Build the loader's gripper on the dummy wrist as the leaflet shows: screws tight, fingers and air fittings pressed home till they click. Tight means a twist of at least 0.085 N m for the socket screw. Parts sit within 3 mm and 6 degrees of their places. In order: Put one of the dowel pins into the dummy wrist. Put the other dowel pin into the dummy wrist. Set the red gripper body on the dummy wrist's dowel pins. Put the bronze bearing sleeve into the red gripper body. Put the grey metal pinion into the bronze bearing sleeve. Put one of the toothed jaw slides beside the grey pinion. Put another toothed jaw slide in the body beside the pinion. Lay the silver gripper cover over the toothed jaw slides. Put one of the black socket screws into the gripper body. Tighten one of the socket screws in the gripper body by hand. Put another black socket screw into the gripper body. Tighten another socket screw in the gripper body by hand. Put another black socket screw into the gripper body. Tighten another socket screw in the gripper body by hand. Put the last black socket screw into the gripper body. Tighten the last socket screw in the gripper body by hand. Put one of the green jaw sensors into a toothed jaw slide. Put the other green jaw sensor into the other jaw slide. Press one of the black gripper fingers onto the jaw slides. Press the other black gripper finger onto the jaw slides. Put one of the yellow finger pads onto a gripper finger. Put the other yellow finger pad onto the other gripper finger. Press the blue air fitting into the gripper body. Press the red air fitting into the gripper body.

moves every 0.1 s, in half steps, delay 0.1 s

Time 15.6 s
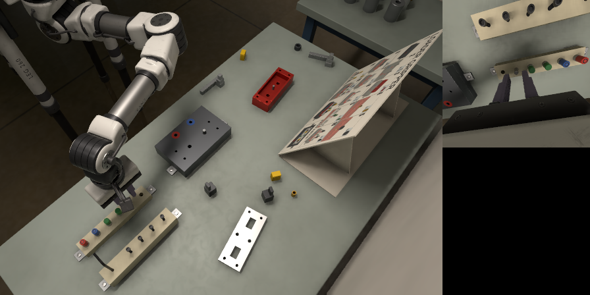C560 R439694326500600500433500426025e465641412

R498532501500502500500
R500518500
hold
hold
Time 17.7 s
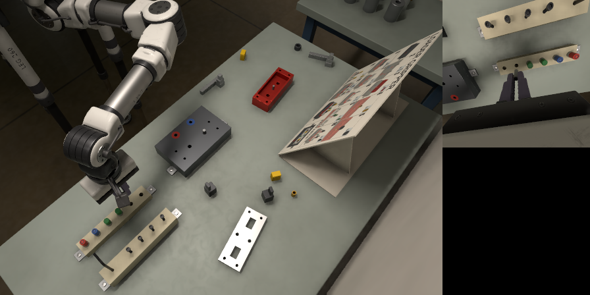C560 R439683327500600500433500426009e465628412

R500456500e500454500
R500462500e500456500
R500472500e500464500
hold
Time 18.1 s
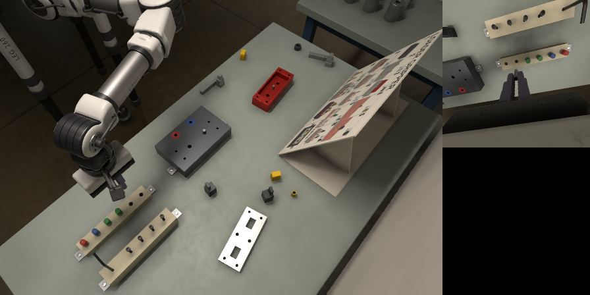C560 R439674326500600500433500426009e465619412

R500498500
R500500500
hold
hold
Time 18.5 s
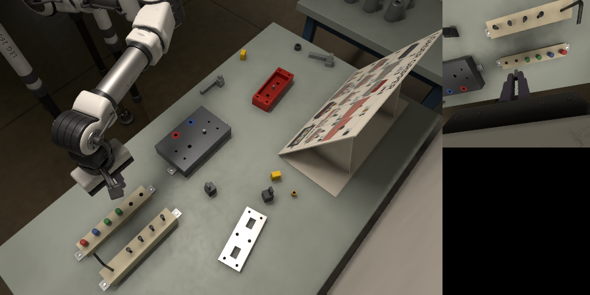C560 R439674326500600500432500426009e465619412

hold
B503503501
B509510503
B517520506
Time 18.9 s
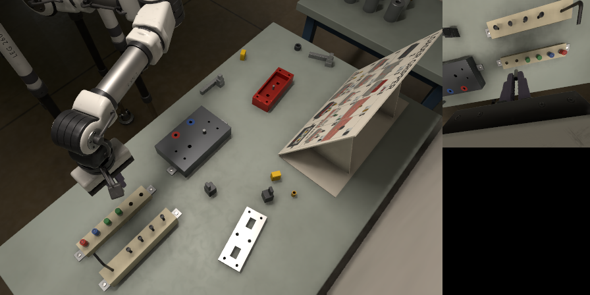C560 R440673327500600500433500426009e467619413

B524529509
B529536511
B532539512
B533538512
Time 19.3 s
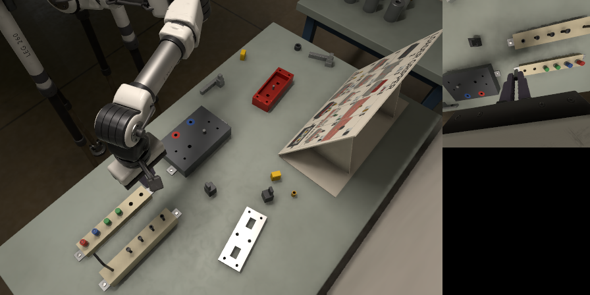C560 R463673331500600500435500424009e487619418

B530535511
B525530510
B518522507
B510512504
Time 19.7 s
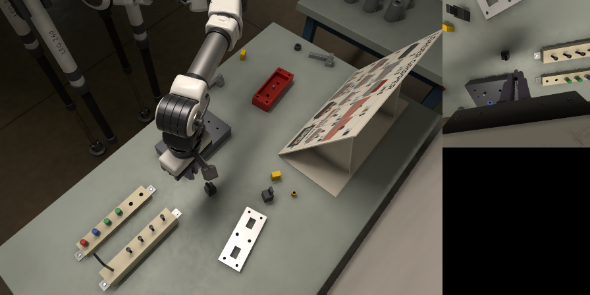C560 R482674336500600500437500422009e502619422

hold
hold
hold
hold
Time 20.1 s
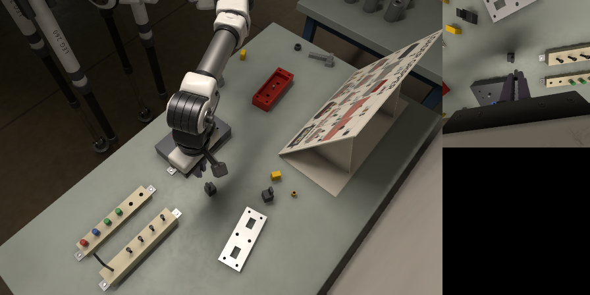C560 R484673336500600500437500422009e506619424

hold
hold
hold
R500490500
R499480503
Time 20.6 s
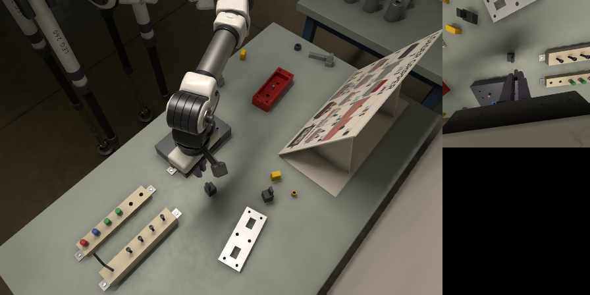C560 R485673336500600500437500422009e506619424

R497476507
R495484515
R492498526500502500500
R487510541
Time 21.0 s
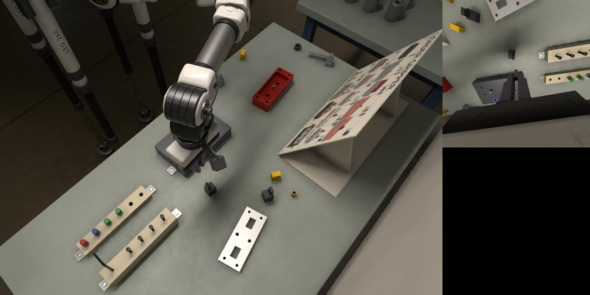C560 R484670339500600500437500423009e507617426

R480522559500504500500
R476530576501504502500
R474534584501506502500
R473534582
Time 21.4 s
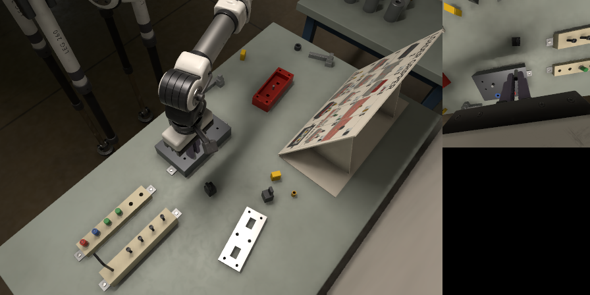C560 R480674351500600500435500424009e509618434

R476528571500504500500
R481524556501504502500
R488524538
R493528523
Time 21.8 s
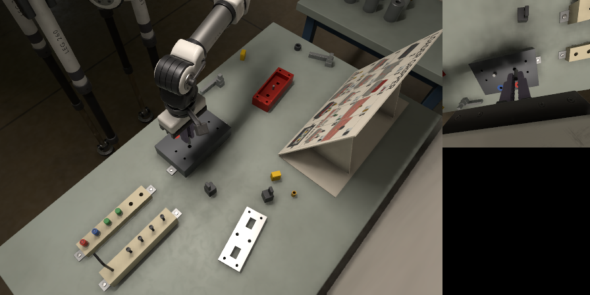C560 R476681365500600500433500426009e512621448

R496528512
R497526507
R498516501
hold
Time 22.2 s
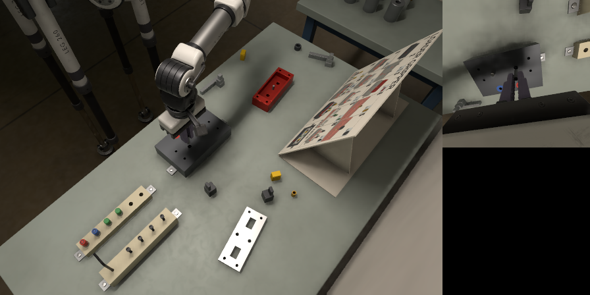C560 R475686367500600500433500426009e512623449

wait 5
R503502501499502498500
R503506501501502497500
R503510501501500497500
R502512499
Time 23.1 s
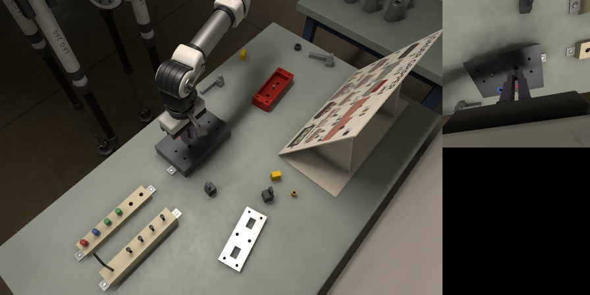C560 R475686367500600500432500427008e512623449

R502512499
R500510500
R501510502
R501512502
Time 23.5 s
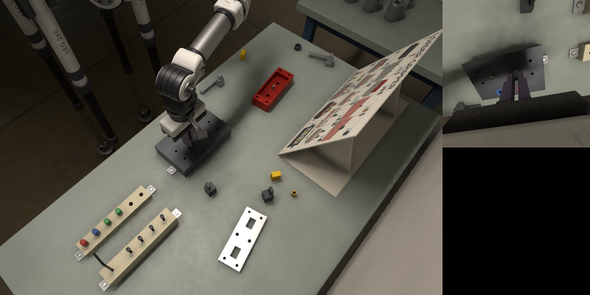C560 R476689366501600500432501426008e512624448

R500512500
R500512500
R502514499
R502512499
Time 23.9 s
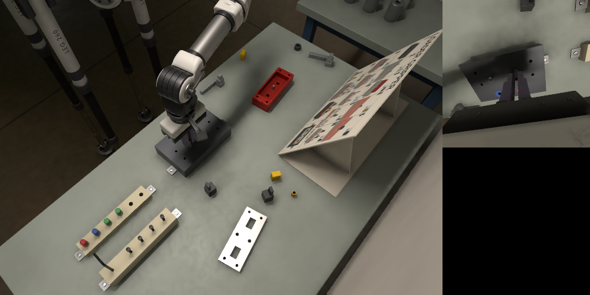C560 R475691367501600500432501426008e512626448

R502510499
R503512501
R503512501
R503512501
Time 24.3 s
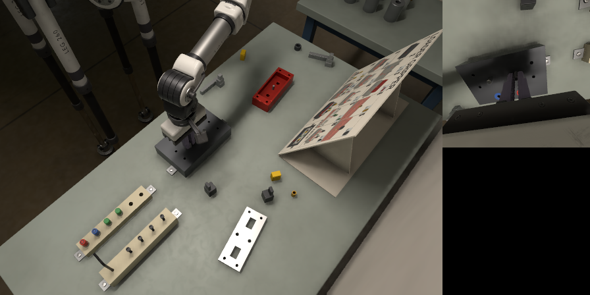C560 R475693367501600500432500426008e512627448

R503512501
R503512501
R503510501
hold
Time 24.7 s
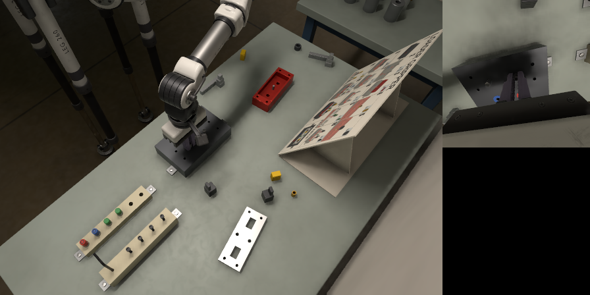C560 R475695367501600500432500426009e513628448

hold
R502500499500500500500
hold
hold
hold
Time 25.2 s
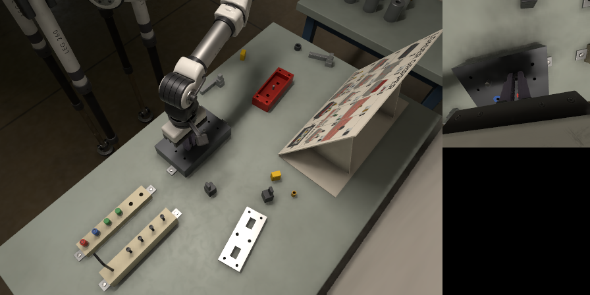C560 R475695366500600500432500426008e513628448

R500500500500500500500
hold
hold
hold
R500500500500500500511
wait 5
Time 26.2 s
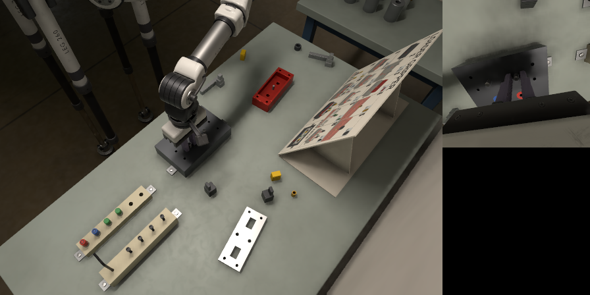C560 R475695366500600500432500426019e513628448

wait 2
R500488500499500498500
R502476499499500498540
R505464504500496500540
R510464508500492500540
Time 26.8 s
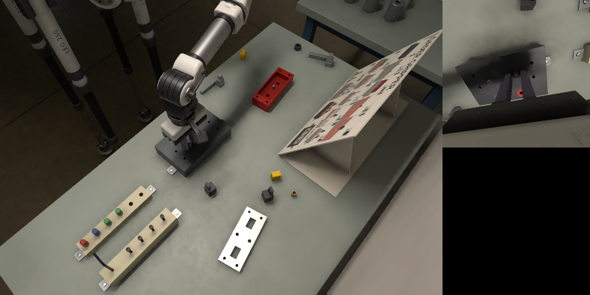C560 R476692366501600499432500426019e512626448

R518468515500486500540
R528478523500480500540
R546490540500466500540
R562498556500454500533
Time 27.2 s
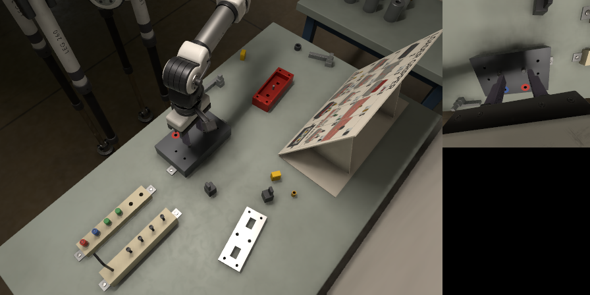C560 R481686371501600500444500417059e512622456

R577502568500442500500
R584502575500436500500
R588504578500432500500
R588504578500432500500
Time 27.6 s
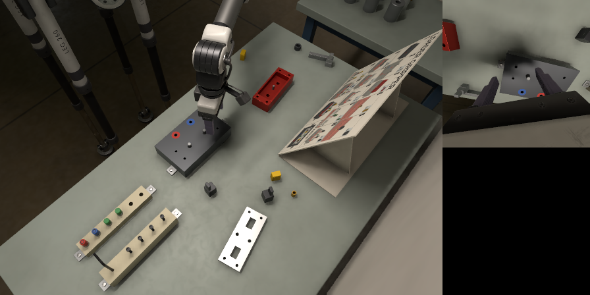C560 R496687384501600500479500402080e511622470

R589504576500432500500e476504583
R590502578500434500500e473504575
R589502579500434500500e472502569
R589502579500432500500e472498562
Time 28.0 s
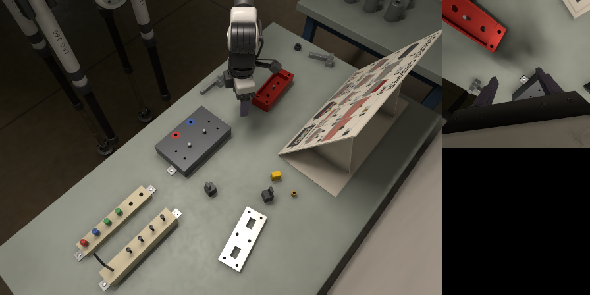C560 R516687401500600500531500405080e505622491

R587504576500434500500e474500553
R582504572500438500500e479502541
R571504562502446499500
R559500550502456499500
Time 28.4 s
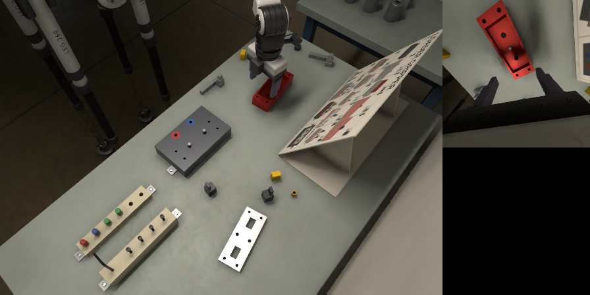C560 R531688414500600499565500424080e501623499

R542502538500468500500
R527500525500478500500
R515500512
hold
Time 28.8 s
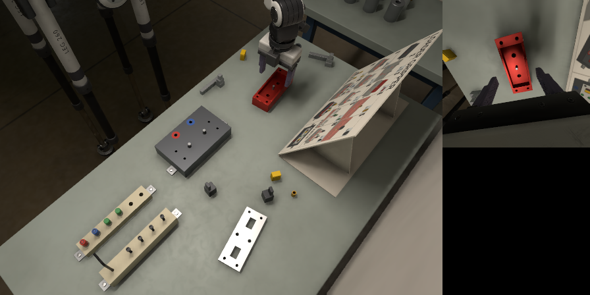C560 R539688421500600500580500440080e499622502

R500500500
hold
hold
hold
hold
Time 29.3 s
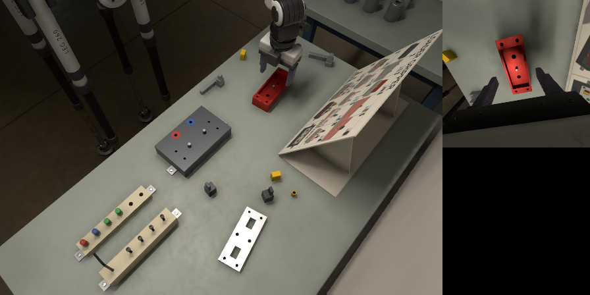C560 R539688422500600500580500440080e499622502

R499514498500498500500
R499528498
R499540498
R499544498
R499546498
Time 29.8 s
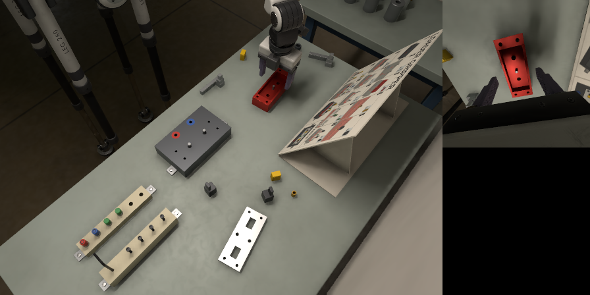C560 R539694421500600500580500440080e499626502

R500542500
R500534500
R498526501
R500514500
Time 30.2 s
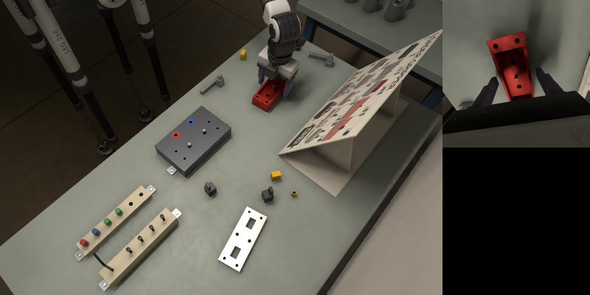C560 R538701421500600500580500440080e500629501

R500506500
hold
R498500501500500500460
R498500501500500500460
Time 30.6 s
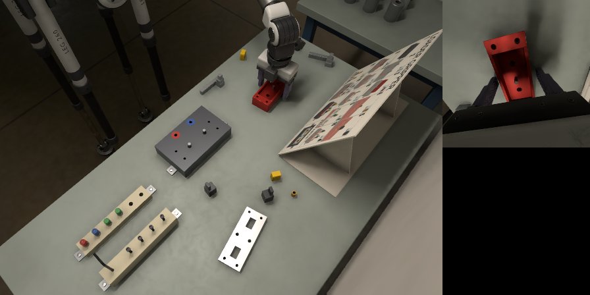C560 R539703421500600500580500440080e500630501

R500500500500500500460
hold
hold
R500500500500500500460
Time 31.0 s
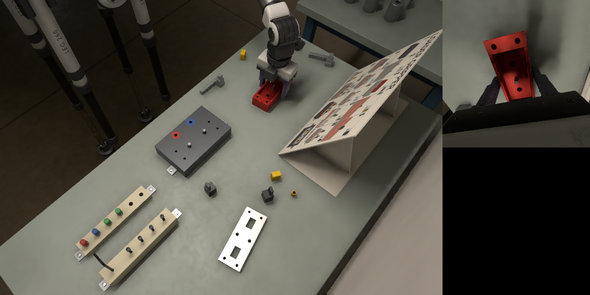C560 R538703421500600500580500440061e500630501

R500500500500500500460
R500500500500500500490
R500500500500500500490
R500500500500500500490
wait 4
R500486500
R500470500
R495456496
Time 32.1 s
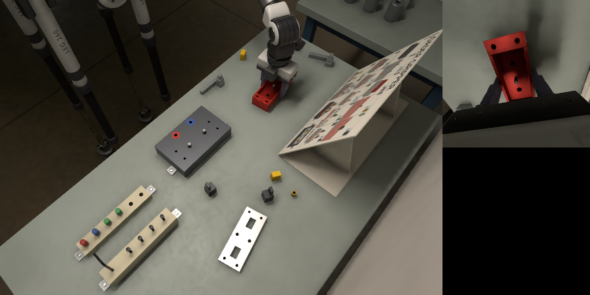C560 R538701421500600500580500440058e500629501

R489448490
R480456482
R471464476
R454474460500502500500
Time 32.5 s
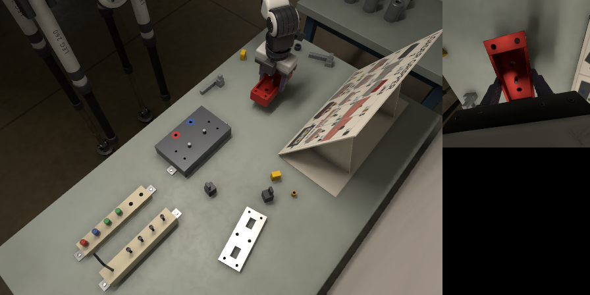C560 R536693419500600500580500440058e500625501

R438478444500504500500
R423480432500506500500e518494465
R418480428
R415480428500504500500
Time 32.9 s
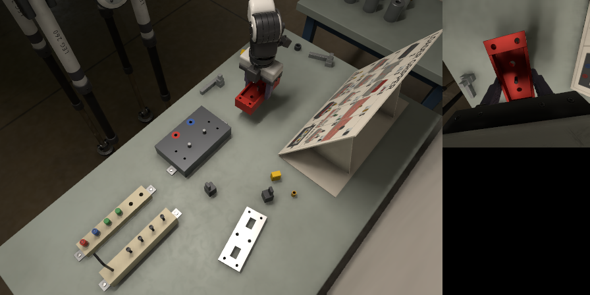C560 R523689407500600500579500438058e502622496

R415478428500504500500
R414478429498506501500
R414480426
R415480428500504500500
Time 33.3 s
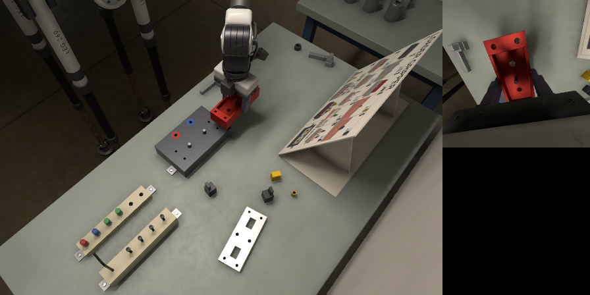C560 R505686393500600500577500436058e507620485

R417480429500504500500
R422480435500506500500
R431482441
R447486453
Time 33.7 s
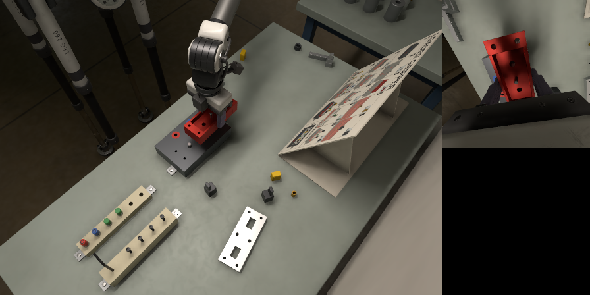C560 R488682378500600501575500434058e511617464

R459492464498502501500
R471500476
R482508485500502500500
R491516494
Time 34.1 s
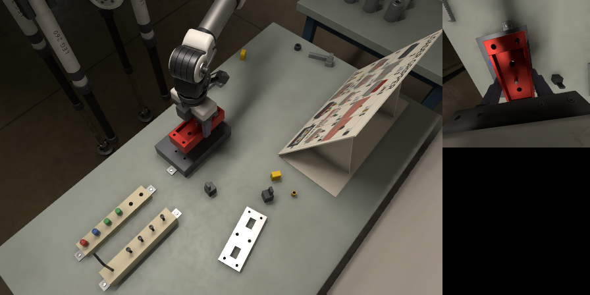C560 R481683372500600500574500433058e512617457

R496520498
R497512499
hold
R500498500
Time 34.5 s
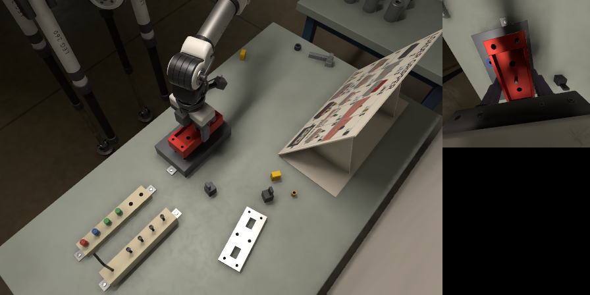C560 R481686372500600500574500433058e512618456

hold
hold
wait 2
R498498501
R498502501
